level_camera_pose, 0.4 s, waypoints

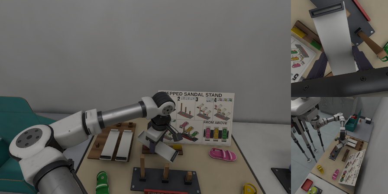R 47 500 379, -5 100 2, -59 -1 -81, 57. Base. Camera 672, 0 56 83, 100 0 0
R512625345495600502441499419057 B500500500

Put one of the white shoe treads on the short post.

R530624335498600502412499453047
